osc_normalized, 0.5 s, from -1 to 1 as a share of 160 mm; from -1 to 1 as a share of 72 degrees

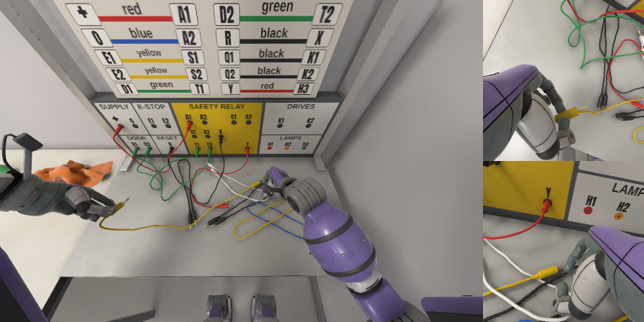R 420 -78 847, 7 39 -92, 98 -19 0, 8, tips 17 30 106, 18 64 107, 7 43 74, -10 40 66. L 271 290 992, -25 -78 -57, -46 -42 78, 1, tips 19 -36 106, 19 -57 108, 6 -46 63, -10 -43 56. Base. Head 0 52. Camera 136 0 1363, 62 0 -79, 0 -100 0

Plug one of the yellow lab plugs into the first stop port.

[0.004, -0.023, -0.183, -0.004, 0.001, -0.008, 0.93, -0.003, -0.007, 0.003, -0.002, -0.003, 0.006, 0.000, 0.000, 0.000, 0.000, 0.000, 0.008, 0.000, 0.000, 0.000, 0.000, 0.000, 0.000, 1.00, 0.000, 0.000, 0.000, 0.000, 0.000, 0.000, 0.000, 0.000, 0.000, 0.000, 0.000, 0.000, 0.000, 0.000, 0.000, 0.000, 0.000]
